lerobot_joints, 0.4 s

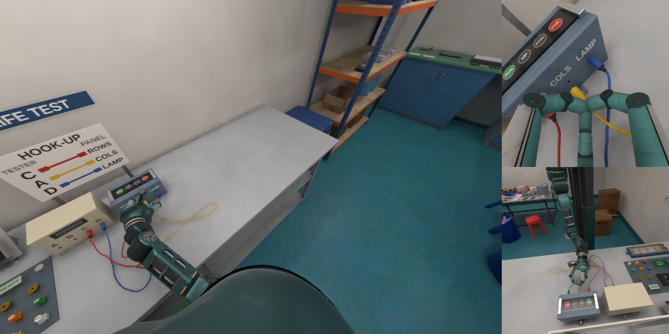R joints -70 15 95 141 30 12, 374 501 55, 65 40 -64, -19 -74 -65, 2, tips 0 -6 134, 9 5 137, -9 5 137. Torso joints 588. Base. Camera 108 15 682, 66 12 -74, 18 -98 0
{"j1.pos": -69.9, "j2.pos": 14.7, "j3.pos": 95.3, "j4.pos": 141.5, "j5.pos": 30.1, "j6.pos": 11.9, "grip.pos": 1, "thumb_x.pos": 0.0, "thumb_y.pos": -6.3, "thumb_z.pos": 133.6, "index_x.pos": 9.1, "index_y.pos": 5.3, "index_z.pos": 136.9, "middle_x.pos": -8.9, "middle_y.pos": 5.2, "middle_z.pos": 136.9, "t1.pos": 587.5, "forward.pos": 0.0, "left.pos": 0.0, "turn_left.pos": 0.0}

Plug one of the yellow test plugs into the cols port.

{"j1.pos": -69.7, "j2.pos": 15.6, "j3.pos": 93.9, "j4.pos": 142.2, "j5.pos": 30.3, "j6.pos": 11.2, "grip.pos": 0, "thumb_x.pos": 0.0, "thumb_y.pos": -5.5, "thumb_z.pos": 133.2, "index_x.pos": 1.3, "index_y.pos": 0.4, "index_z.pos": 131.0, "middle_x.pos": -1.6, "middle_y.pos": 0.7, "middle_z.pos": 131.3, "t1.pos": 587.5, "forward.pos": 0.1, "left.pos": 0.0, "turn_left.pos": 0.0}
